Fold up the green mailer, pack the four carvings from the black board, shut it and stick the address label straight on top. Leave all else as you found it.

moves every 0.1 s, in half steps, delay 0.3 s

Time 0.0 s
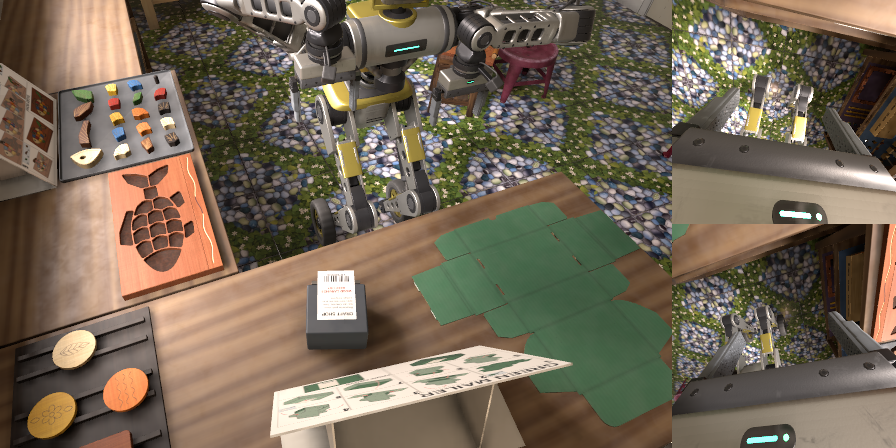C550 R494641447500600500406500466110e441601493 L573667479500600500406500467110e637623509

hold
R500494500 L500494500
R500482500e500482500 L500482500e500482500
R500464500e500464500 L500464500e500464500
R500452500e500454500 L500452500e500454500
R500450500e503454501 L500450500e498454501
R500454500e503456501 L500452500e498456501
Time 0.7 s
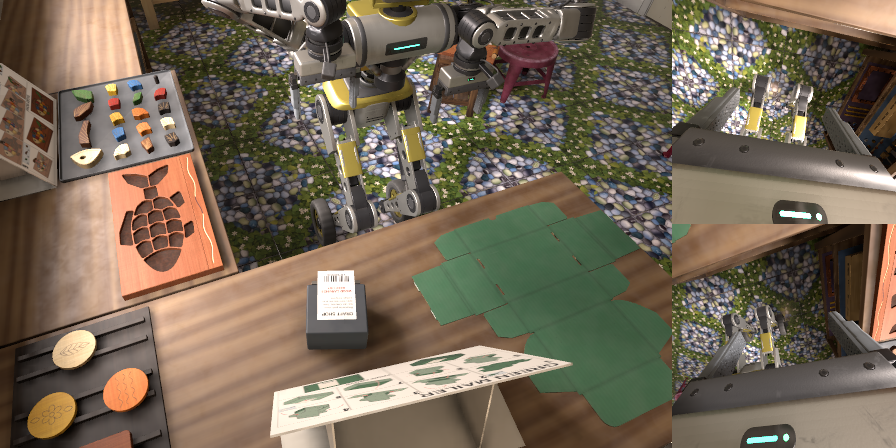C550 R494638447500600500406500466110e441599493 L573664478500600500406500467110e637621509

R500460500e500460500 L500460500e500460500
R500472500e496464497 L500472500e502466499
R500488500e496480497 Le502482499
hold
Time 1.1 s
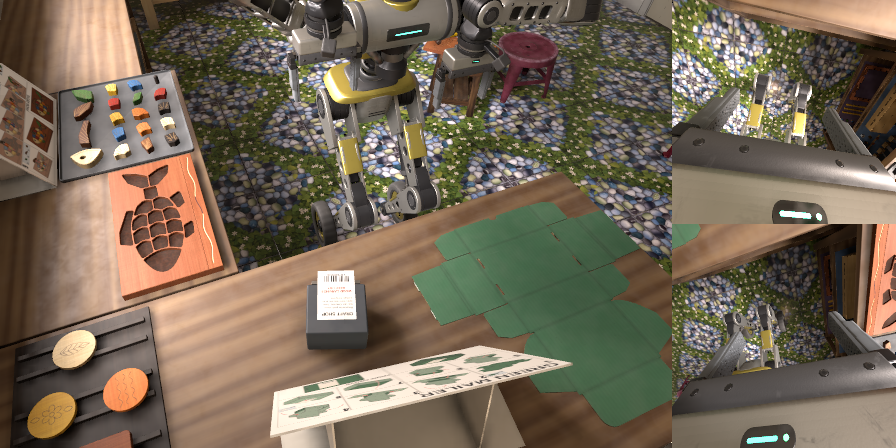C550 R494627447500600500406500466110e441589494 L573653479500600500406500467110e637611509

hold
hold
hold
B501500501
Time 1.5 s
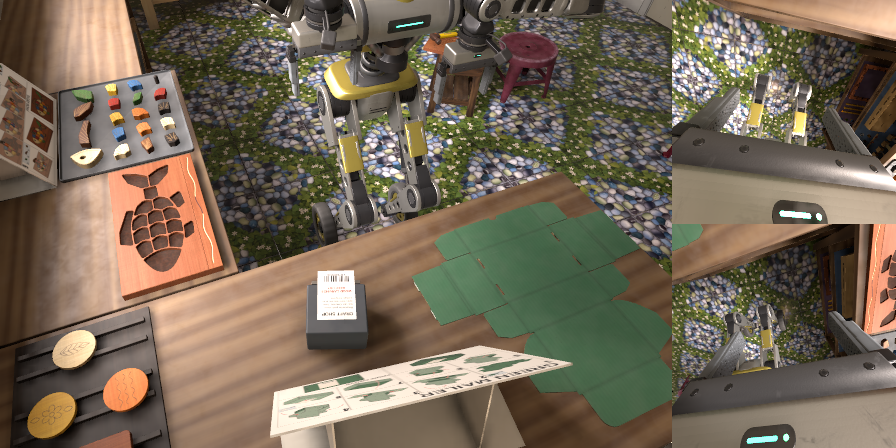C550 R494625447500600500406500466110e441585493 L573651479500600500406500467110e637607509

B509500505
B524500512
B539501520
B550501525
R504500498 B555501528
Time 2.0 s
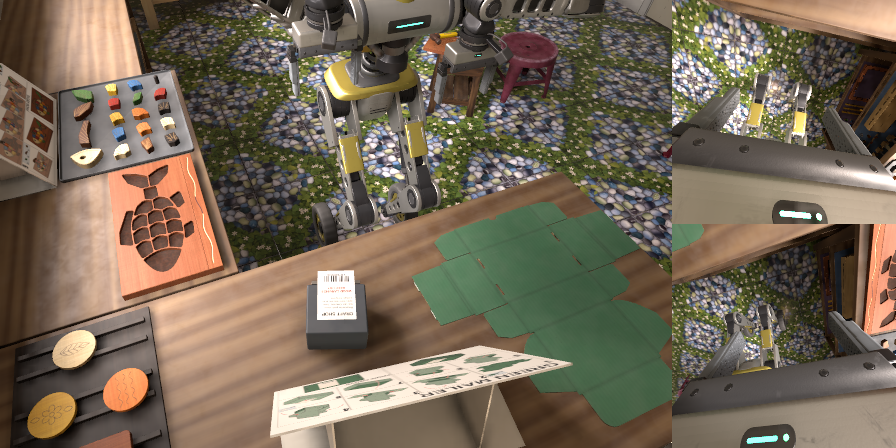C550 R495625446500600500406500466110e442585492 L573651478500600499406500466110e638607508

R502500499 B556501529
B551502527
B542501522
B528501515
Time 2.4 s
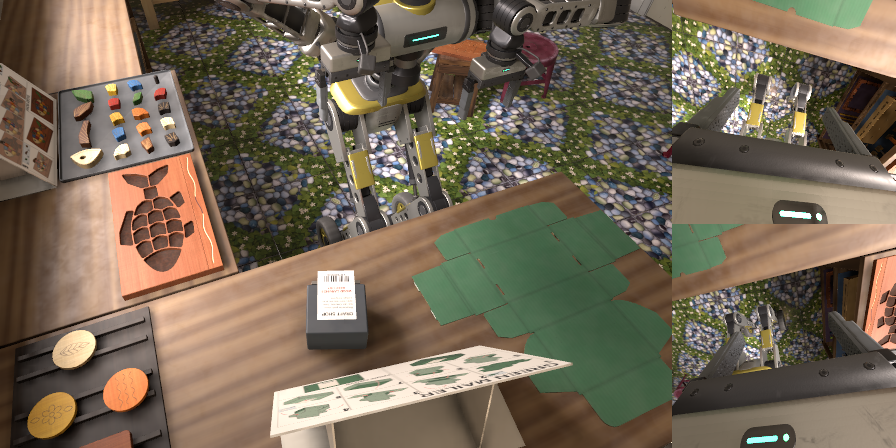C550 R511625424500600500409500459110e454584467 L586651462500600500409500459110e648607497

B513500507
R497498504
hold
R498500501
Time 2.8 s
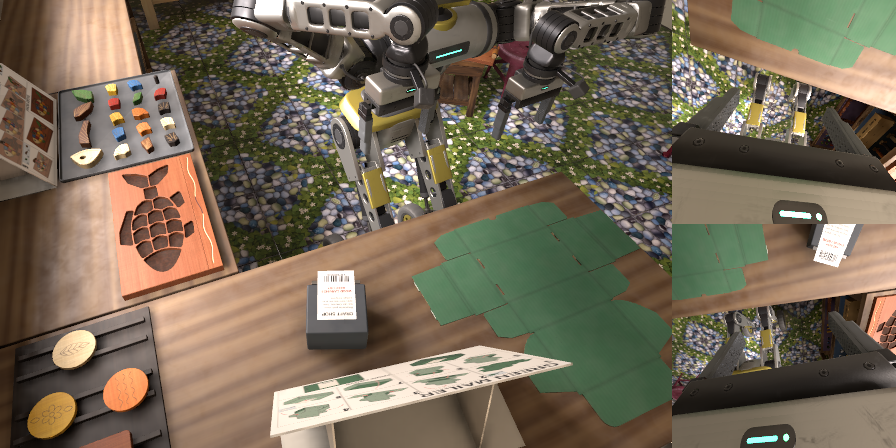C550 R527625405500600500412500453110e467584444 L600651448500600500412500453110e659607488

hold
hold
hold
hold
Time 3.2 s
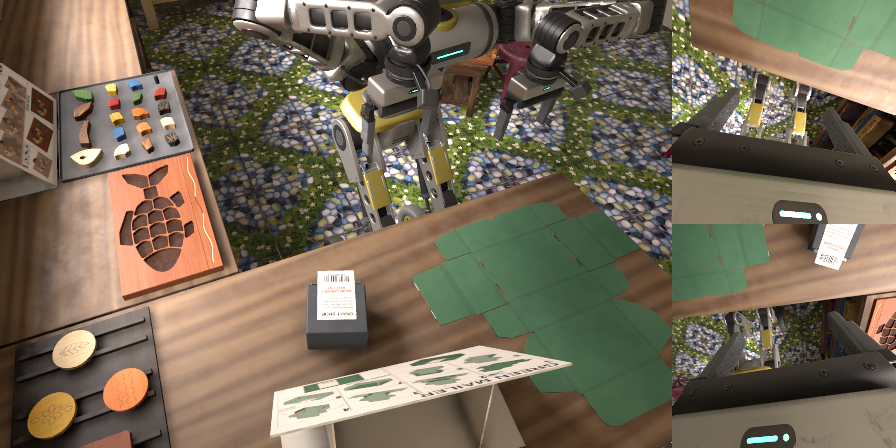C550 R527625405500600500412500453110e467585443 L600651448500600500412500453110e659607487

R503502501502504495500
R505502504503508489500
R508504507506512485500e486506508
R514504508509516479500e483506511
R517502511512520473500e477512513
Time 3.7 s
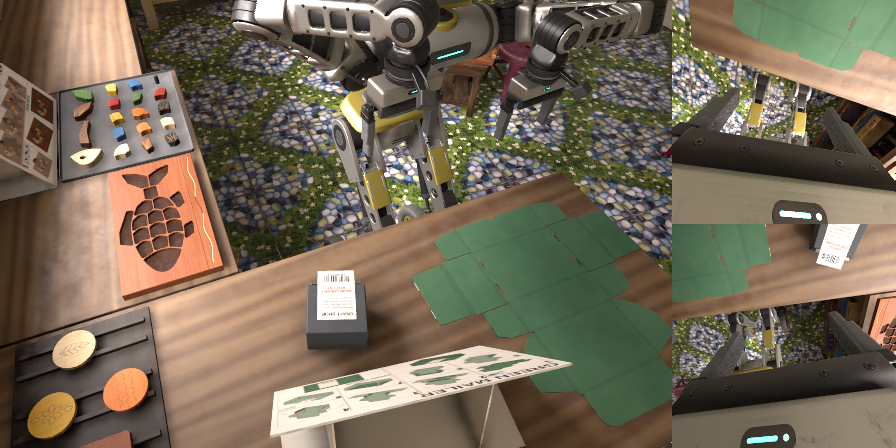C550 R527625405503600501411503455110e467585443 L600651448500600500412500453110e659607487

R520500512516524466500e471520514
R527496512519530460500e467524514
R532488512523534455500e465528515
R536480512530538451500e464534513
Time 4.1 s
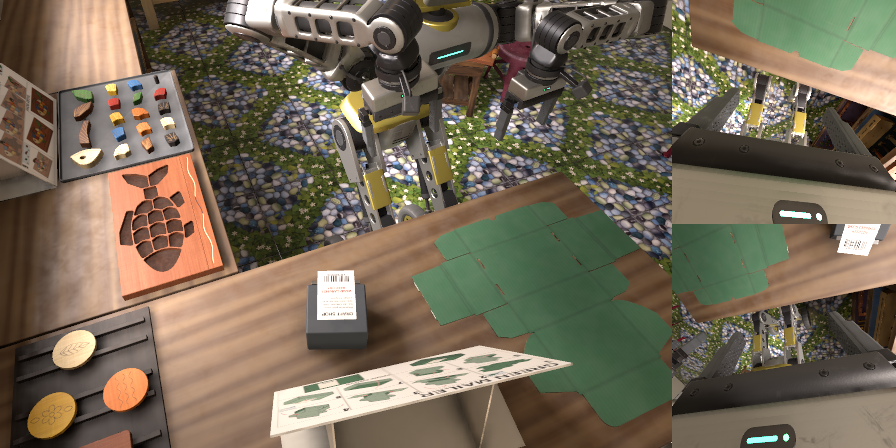C550 R531626407521598507408522468110e463587445 L600651448500600500412500453110e659607487

R539472508536542446500e464540513
R541460505543544442500e463546511
R540448498551544440500e464552509
R536438491561544437500e466558505
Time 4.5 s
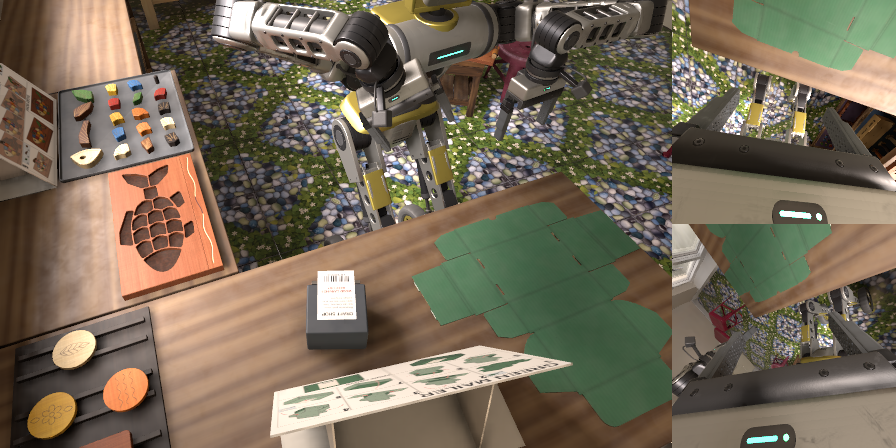C550 R538623410556582514417556500110e456593448 L600651448500600500412500453110e659607487

R529430482571542434500e470566500
R519428471581538435500e476568497
R511432462591532438500e482568492
R504444457601522442500e489572483
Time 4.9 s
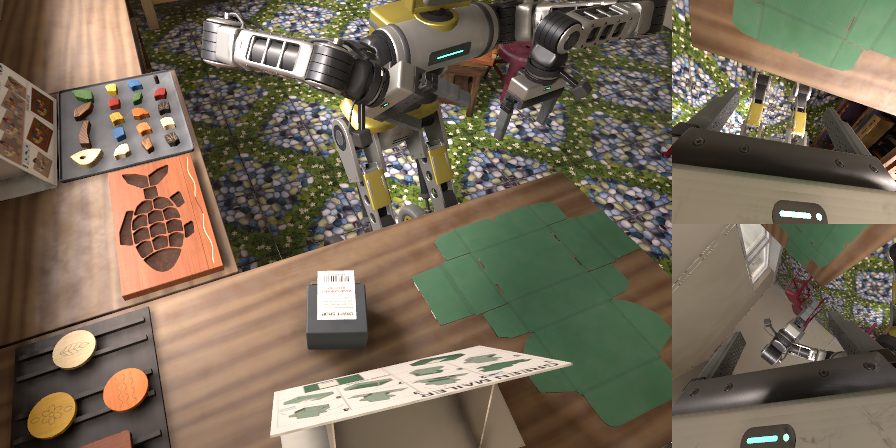C550 R546611409590540515458575551110e448604450 L600651448500600500412500453110e659607487

R502458453607510445500e496572477
R506472453612500450500e504570470
R515486453616488454500
R529498457619478459500e521560456
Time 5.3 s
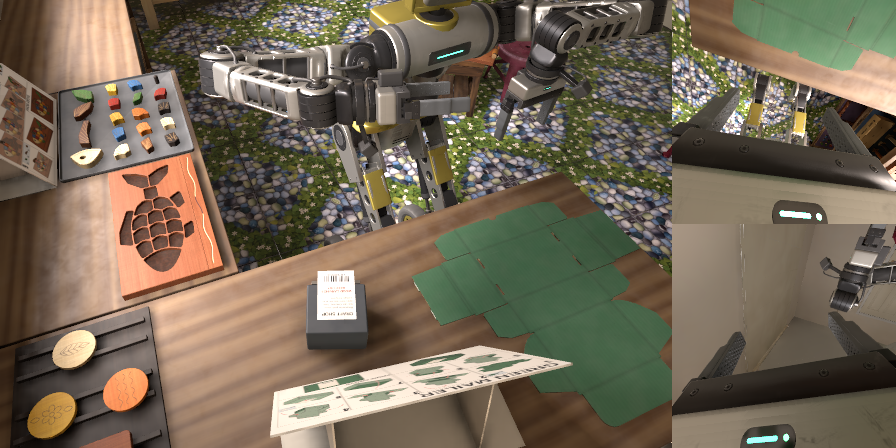C550 R548597401599488504500528596110e444619449 L600651448500600500412500453110e659607487

R544516460620470465500e530550456 Le501498502
R563528470621464472500e536538450
R585540480625458479500e545530445
R602558490629456490500e550522445
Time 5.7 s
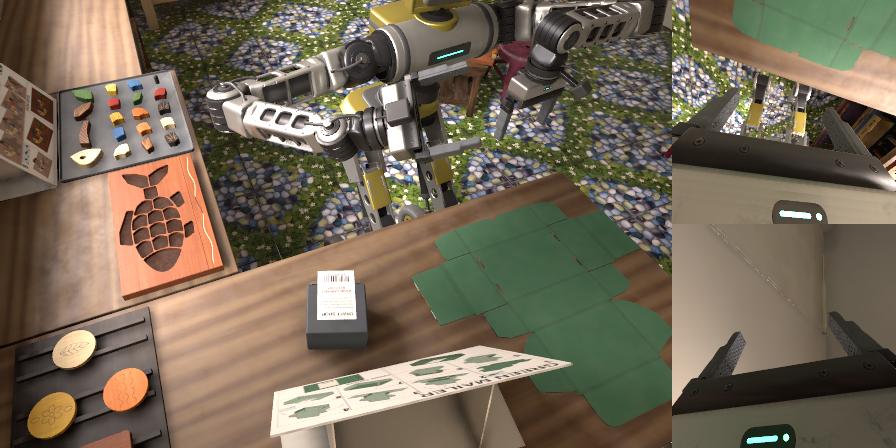C550 R552595391591459489485445582110e447633441 L600651448500600500412500453110e659607487

R606576494631462501500e552512449
R602592494626472513500
R589604496619482521500e548498459
R575612500613490527500e549494464
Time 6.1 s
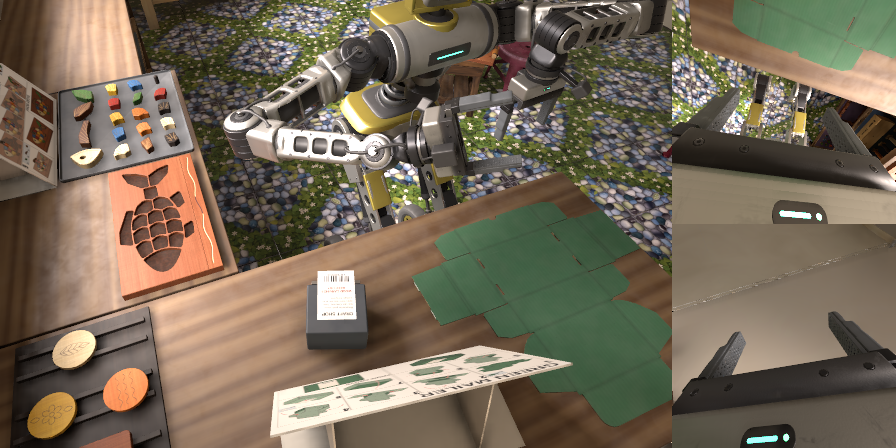C550 R572605387591464478462407496110e456640430 L600651448500600500412500453110e659607487

R561616507610500533500e548484467
R549618523603504537500e545482470
R536612533593510540500e545482473
R522608540585516542500e544478476
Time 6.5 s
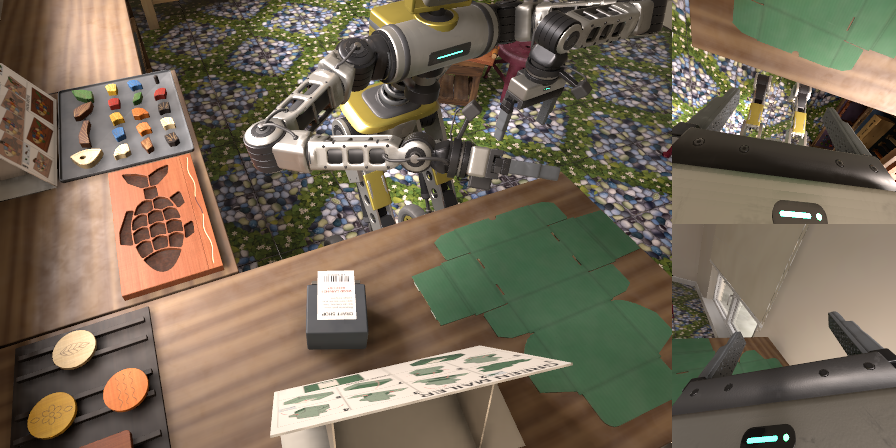C550 R591628387596502474479443420110e468640420 L600651448500600500412500453110e659606487

R507600546578522546500e545472478
R494592547570526548500e544470480
R484584545561530548500e541470484 Le500496500
R473574542551532547500e539468488
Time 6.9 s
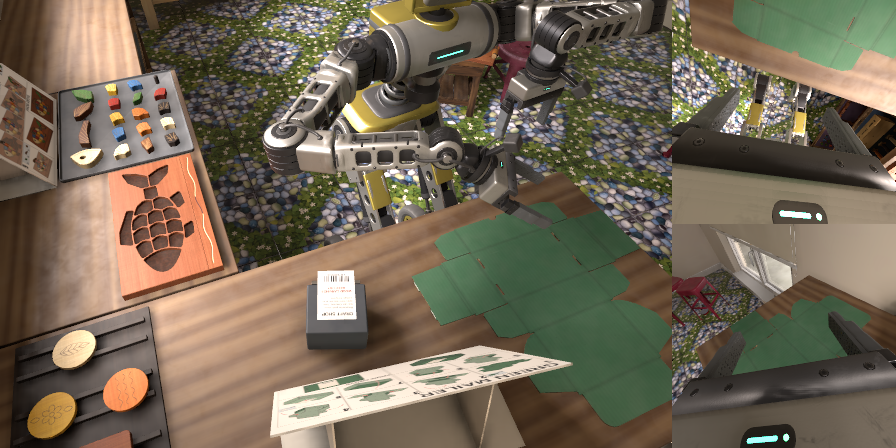C550 R598652394587546482479501402110e478636414 L600651448500600500412500453110e659606487

R462564539542534547500e538470490
R458550535535534547500e535470492
R456540531529534544500e531470494
R453534526521532543500e532472496
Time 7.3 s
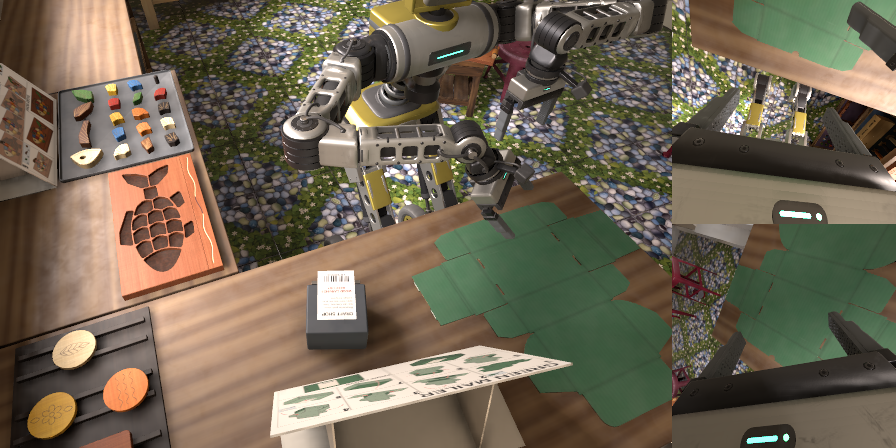C550 R593670404561579492452529417110e487630411 L600651448500600500412500453110e659606488

R453526519515530540500e529472498
R456518515512528534500e522478499
R459510513508526532500e522482499
R463506511504522528500e516482500
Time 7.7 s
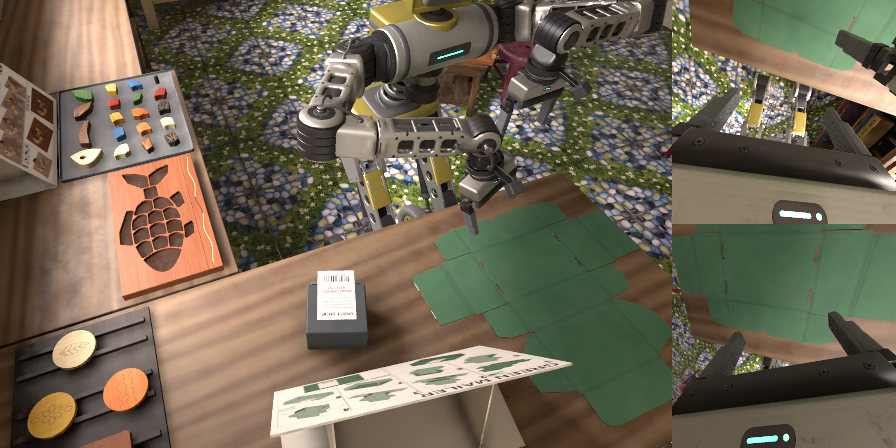C550 R583678411531595498424523439110e493623409 L600651448500600500412500453110e659606488

R471504509504518523500e519482501
R476502506502514517500
R483502502501510513500
R488502502500506509500
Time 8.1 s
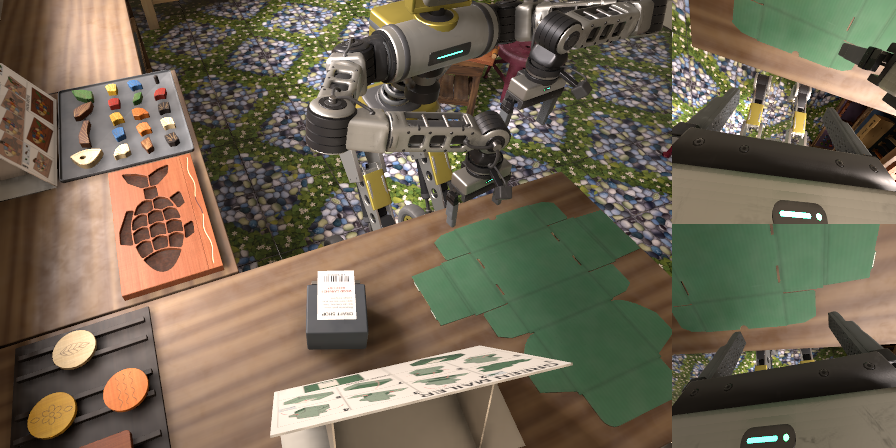C550 R575680413509600499411508455110e498619409 L600651448500600500412500453110e659606488

R496500500500504504500
hold
hold
R501504502500500500460 L504508498500500500460
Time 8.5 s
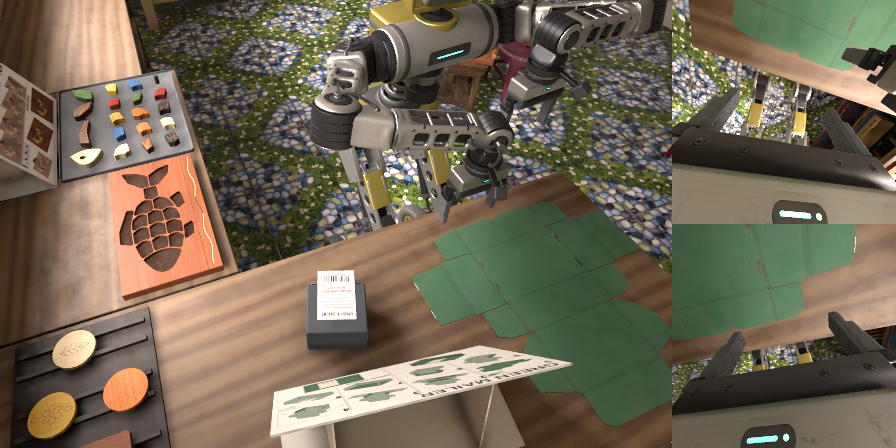C550 R571681414500600500408500462110e500617409 L600651448500600500412500453110e659606488

R501520502500500500460 L528548489500502500460
R500536500500498500460 L555592479500506500460
R500544500499498498460 L566612475500506500460
R499546503499500498460 L565614473500506500460
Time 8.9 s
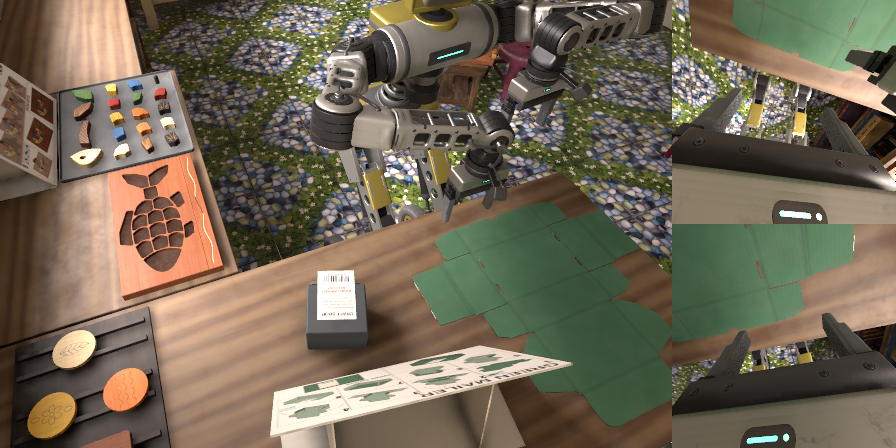C550 R571682414500600500407500462069e500618409 L602655447500600500411500454074e661609488

R498546501500500500471 L565614473500508500465
R502546499e507518496 L565614473500508500500
R502546499e510518497 L566612475500506500500
R501542502e505518497 L562604475498506501500
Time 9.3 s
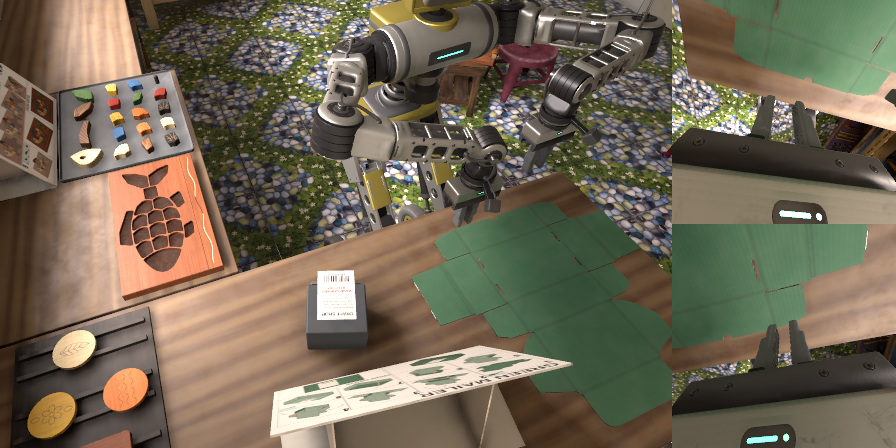C550 R571691414500600500408500462001e500621408 L615677442500600500409500458010e667620491

R498526501e502510499 L538564486
R500508500 L513520495499500498500
hold
hold
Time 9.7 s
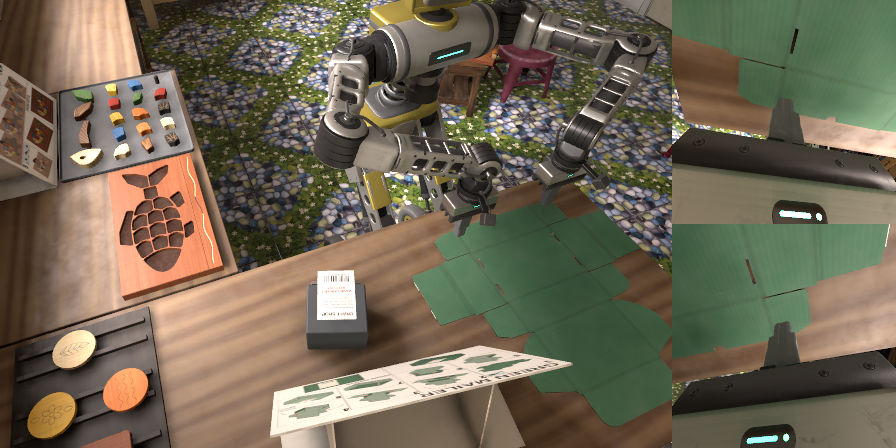C550 R571701414500600500408500462000e502626408 L629701436499600501407499462000e670634494

L500500500
hold
R497518499 L499518498
R497550499 L499550498498500501500
R499562498502500499500 L499562498
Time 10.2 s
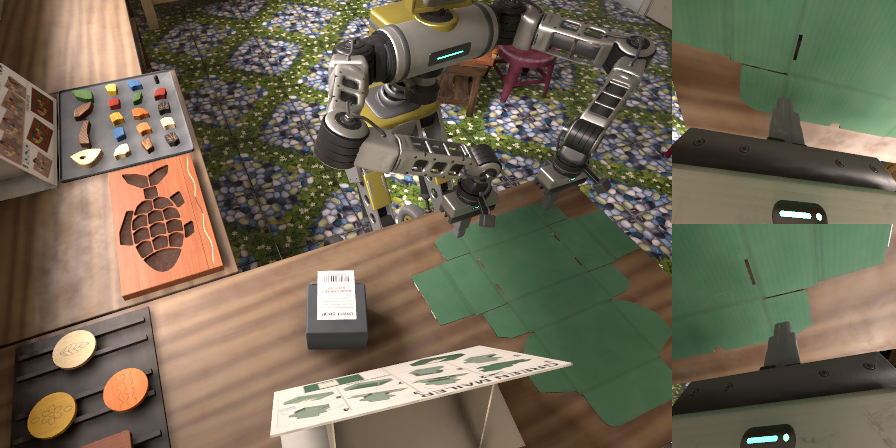C550 R571701414500600500408500462000e502626408 L629701436500600500408500462000e670634494

R502548499 L500548500e494518494
R500528500 L500528500e495508496
L500514500e499502498
R494512501 L493514504
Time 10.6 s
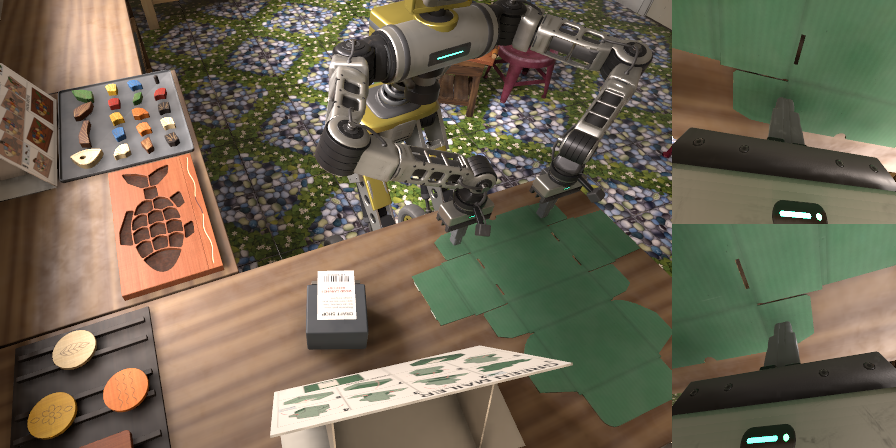C550 R571709414500600500408500462000e503630407 L629709436500600500408500462000e670639493

R483512502500496500500 L481514511502496499500
R470512503501492502500 L461514521503492501500
R454514503501488502500 L442514532501488502500
R446514502501484502500 L433514535501484502500
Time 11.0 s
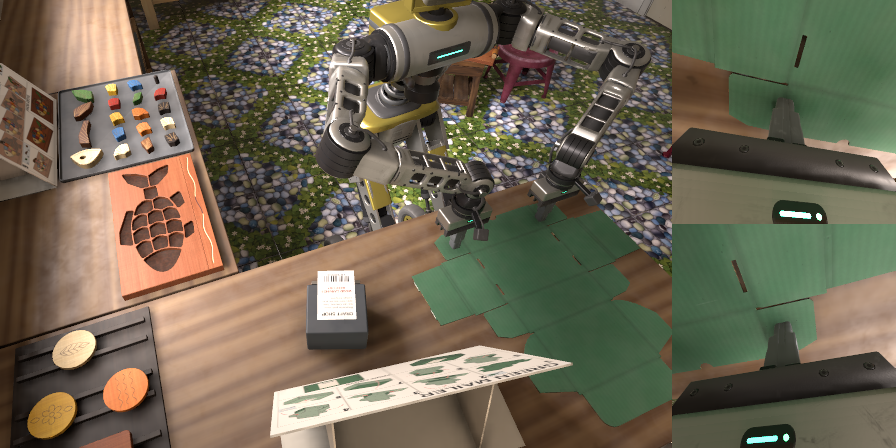C550 R571711414501600500408501462000e503632407 L629711436500600499408500462000e669638493

R442514502502484504500e455498509 L429514537502484504500
R446514502502486504500e459494509 L436514533504486503500
R456514504500490504500 L451514527504490503500
R471514502499494503500 L465514519502494504500
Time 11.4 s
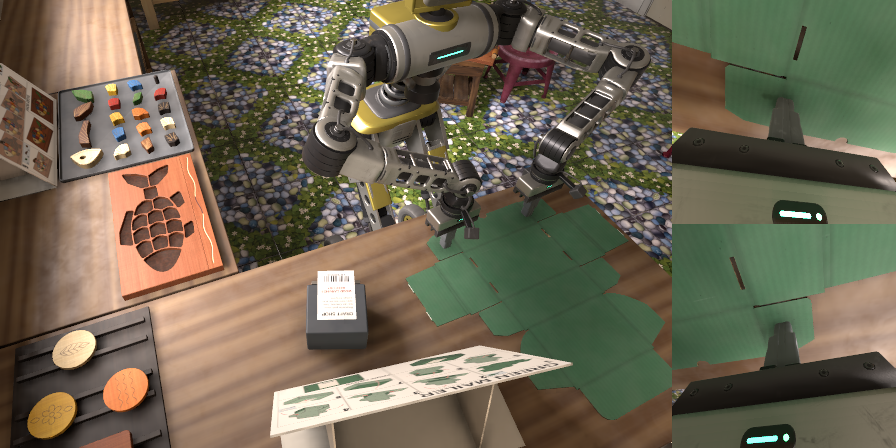C550 R564711414502600500411502454000e496631408 L619711441501600498411500454000e668639491

R480514502502496504500
R482504496502500504500
R475488488 L494516506503500501500
R465480474499504503500 L497518506
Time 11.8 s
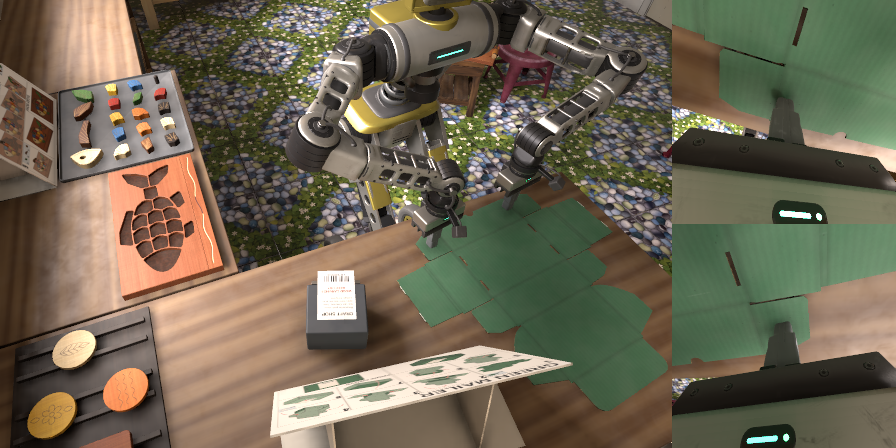C550 R557711415502600499415502447000e489630410 L610711445500600498415500447000e666640488

R455486461500506500500 L496520505
R459498463501508502500 L496522505
R479502482
hold
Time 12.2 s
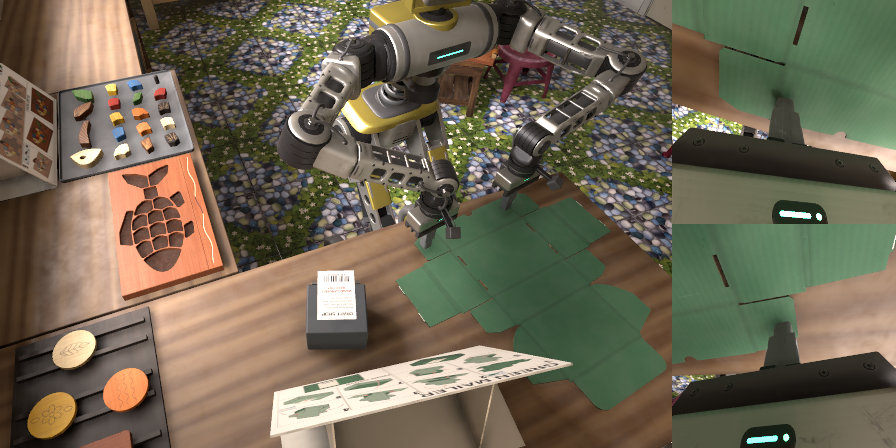C550 R552709412501600500415501448000e484629411 L609711446500600499415500447000e665640488

hold
R500514500
R499526498500502500500
R499522498
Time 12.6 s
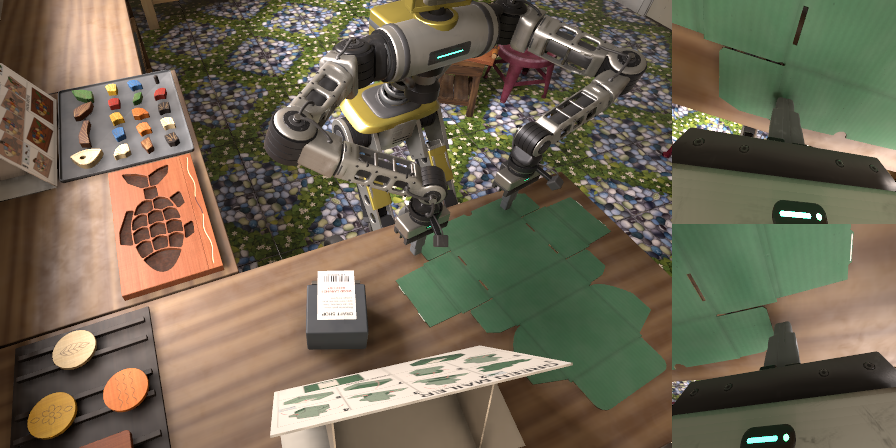C550 R547709407500600500413500451000e479629413 L609711446500600499415500447000e665640488

hold
hold
R510504506
R519502510
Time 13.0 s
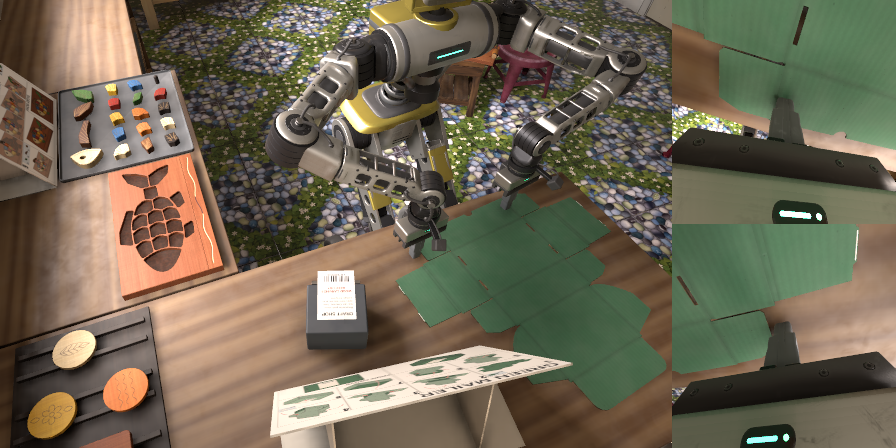C550 R547712407500600500412500452000e480631413 L609711446500600499415500447000e665640488

R519502510
R512500505
R509492504
R509484504503500496500
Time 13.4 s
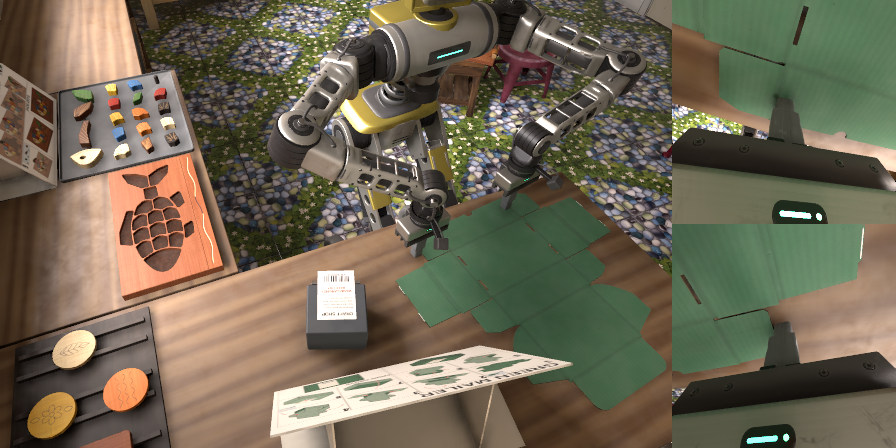C550 R548712408500600500412500452000e481631412 L609711446501600499415500447000e665640488

R513474507510500481500
R516470509519500464500
R520472512527500453500e434508534
R526474513529498450500e445510533
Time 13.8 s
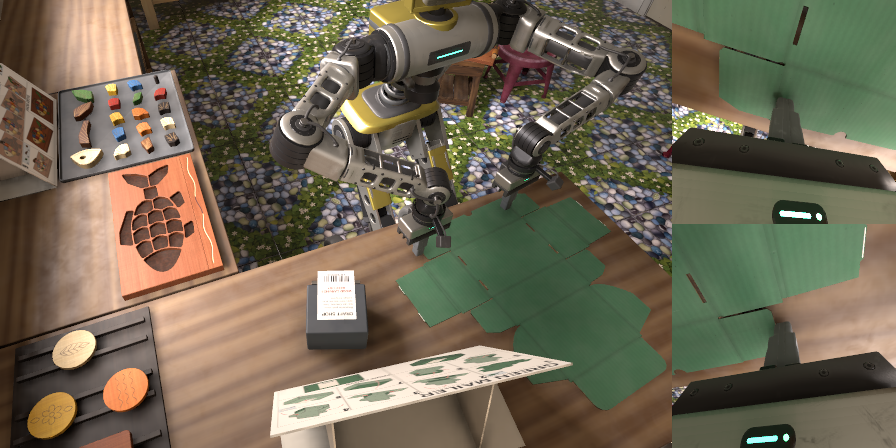C550 R549710409499600500412499452000e482630412 L609711446501600499415500447000e665640488

R530476518527498451500
R534480520525500454500
R538488523521500463500
R542498522514500476500
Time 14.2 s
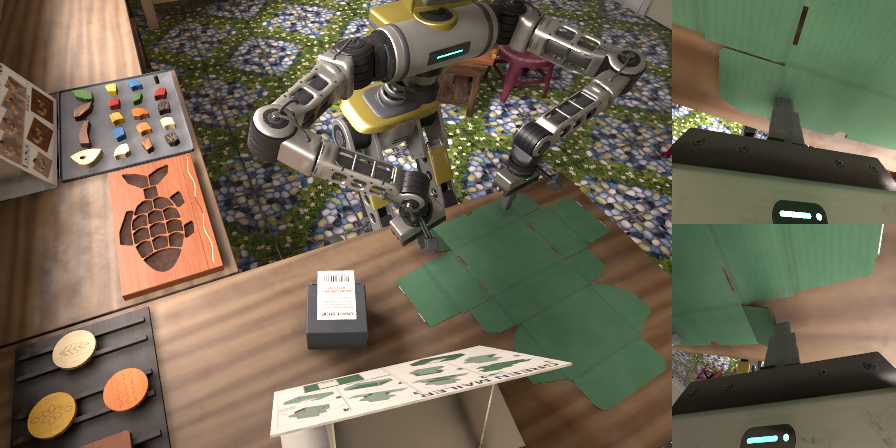C550 R551704410528595516417532455000e469631419 L609711446501600499415500447000e665640488

R544498521503500494500
R549504526493500513500
R553518530483500532500
R555530529478500542500e611468445
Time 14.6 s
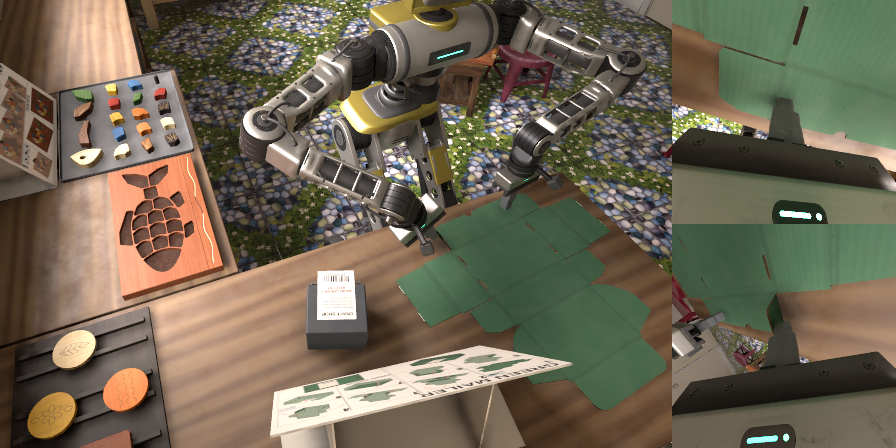C550 R559701414552580529430559461000e467635420 L609711446500600499415500447000e666640488

R549546526479500537500e619480455
R537556518485500527500e603498471 L499518507
R521538509492500514500 L513500511
R509516504 L533482518503502501500
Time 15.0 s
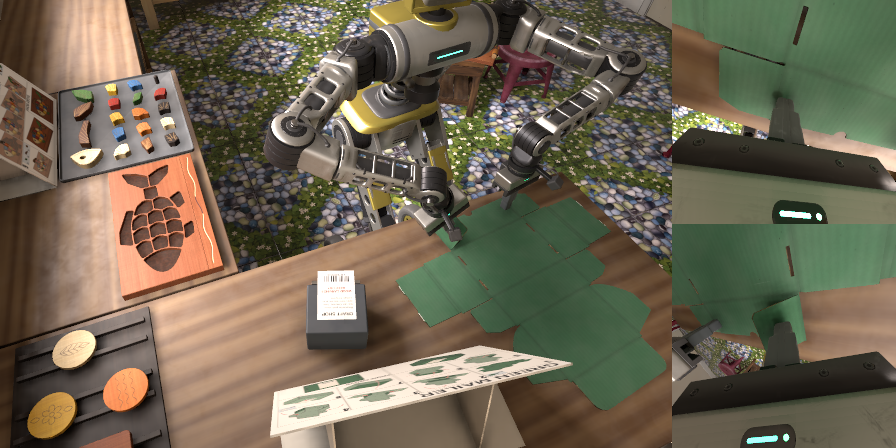C550 R569704420535592520420540456000e482631412 L609711446500600499415500447000e665640488

L560478522500504500500
L579490527500506500500
L590500530501508502500
L583502527501508502500
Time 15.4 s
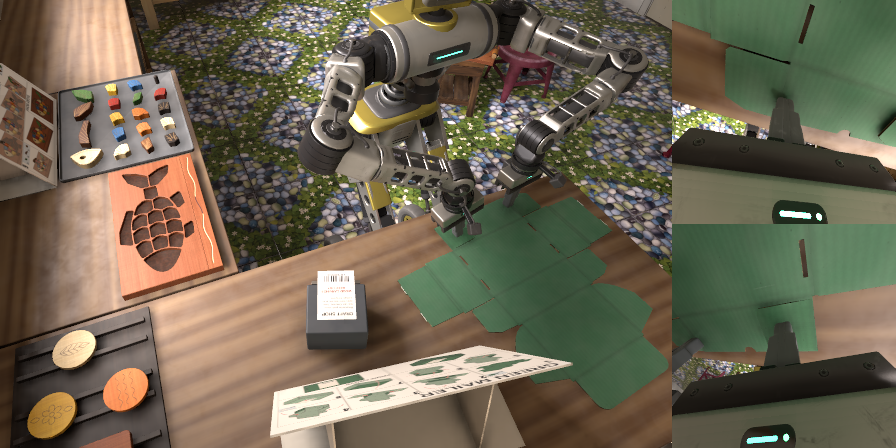C550 R574710422523597512416525453000e495630408 L614709448500600500415500448000e670638494

L551502518
L519502505
hold
hold
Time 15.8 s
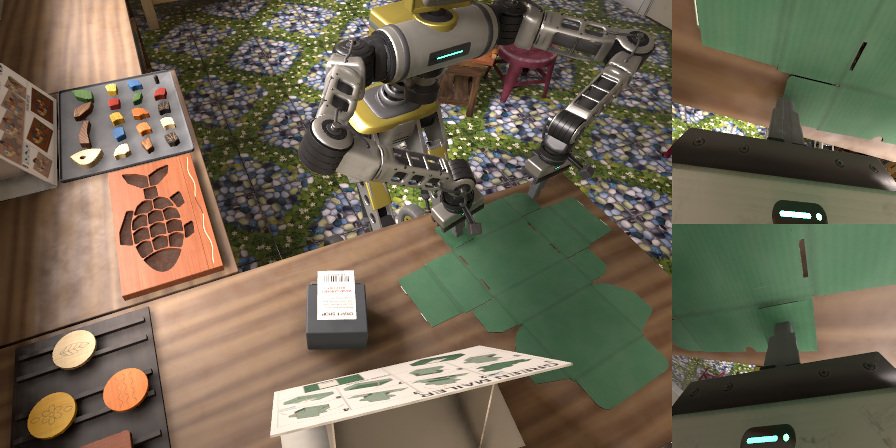C550 R574710422522597512416525453000e495630408 L631708454499600499412499452000e677637509

L502516499501498497500
L502528499
L493522495
L485508490
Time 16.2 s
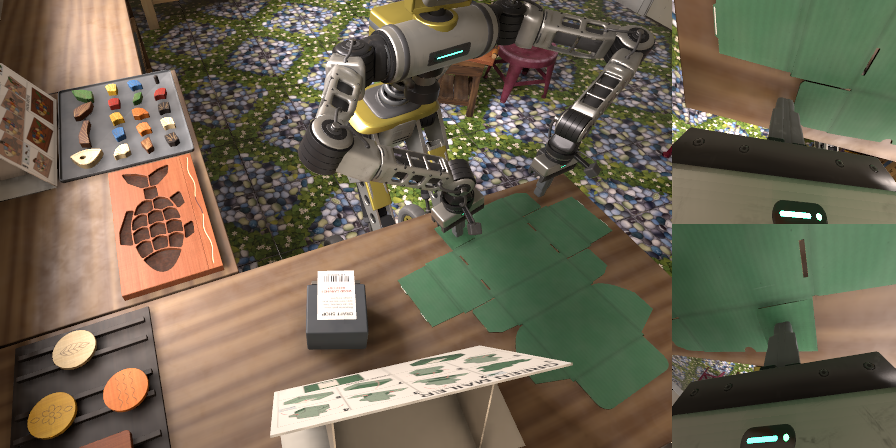C550 R574710422523597512416525453000e495630408 L632708455499600500412499452000e677637509

L485502490
L492500493
L492494493
L492484493496500505500
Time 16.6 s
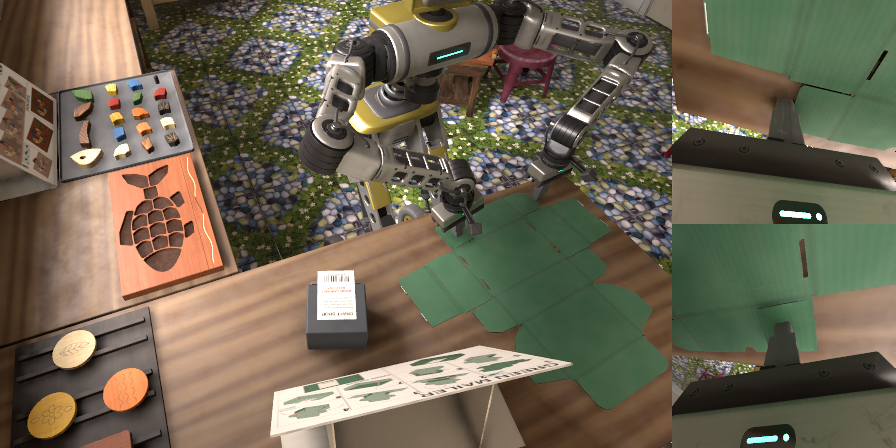C550 R574710422523597512416525453000e495630408 L631712454501600500413501451000e676639506

L489474492481500515500
L485470490467500527500
L482472487459498537500
L476472486453494540500e517506598
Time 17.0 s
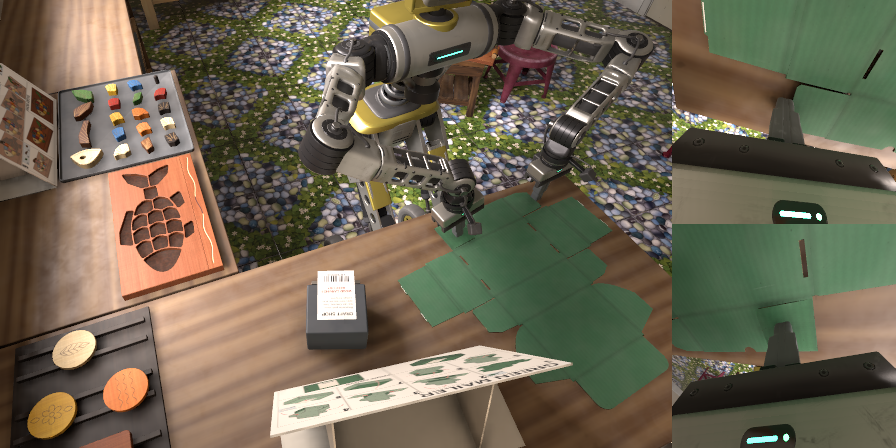C550 R574710422522597512416525453000e495630408 L631710454501600500413501451000e676638506

L470474482453492540500
L466480480457492538500
L468486479468494529500
L466490480478496519500
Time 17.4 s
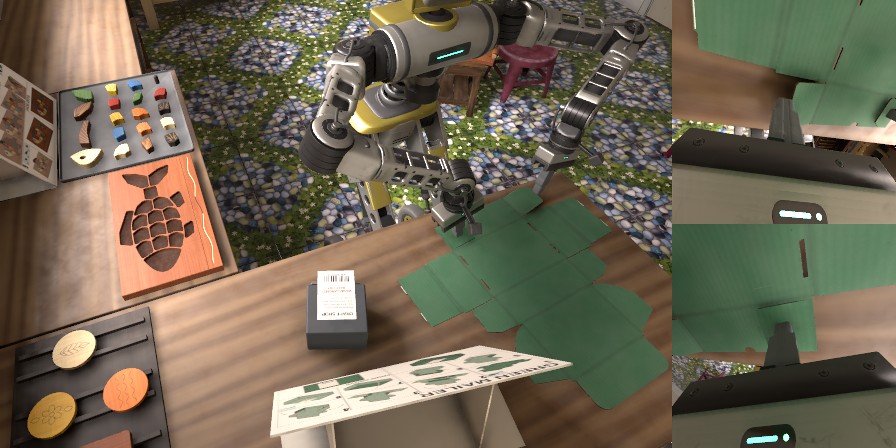C550 R574710422522597512415525453000e495630408 L629704452480594473417468453000e681639525

L460496477496498505500
L453506473513502491500
L448518467528508476500
L445530466537510468500e460494341
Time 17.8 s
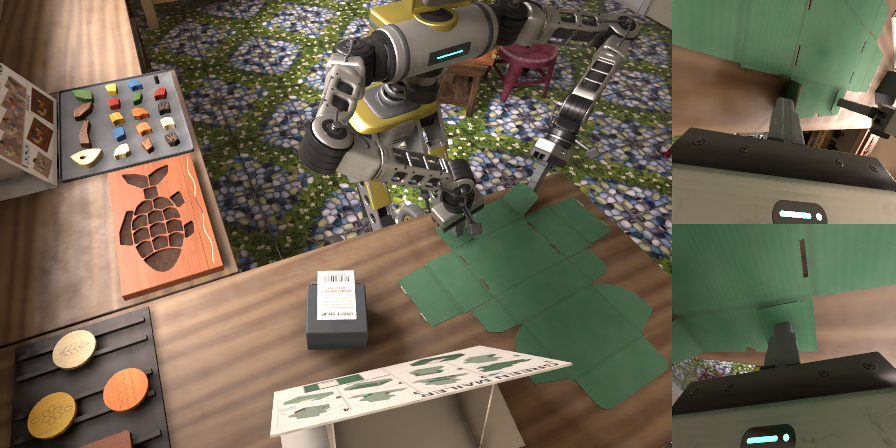C550 R574710422523597512416525453000e495630408 L620701448462578450429441461000e681643531

L452548472535506469500e447498355
L463556479526504477500e449510396
L481540490514502488500
L488520495
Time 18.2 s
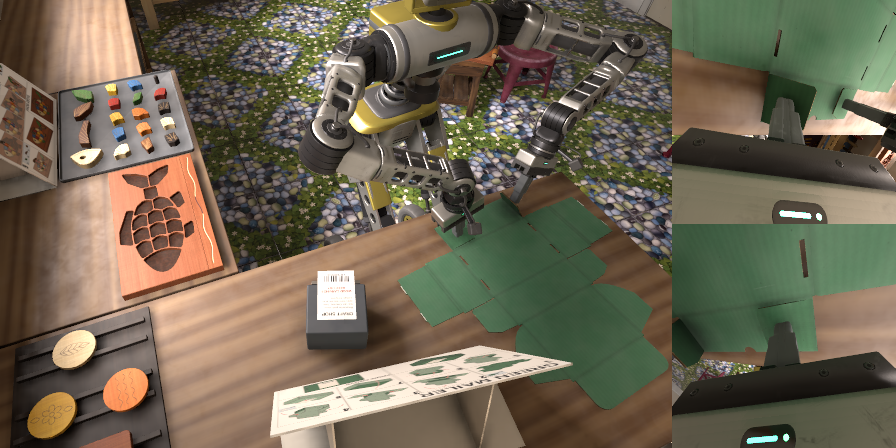C550 R574710422523597512416525453000e495630408 L610704442473590466420460456000e677643509

R493514504502498499500 L479520500499498503500
R483514507502494499500 L467520507498494505500
R475516509504492500500 L458520512500492504500
R475508509504492500500 L459512513500494504500
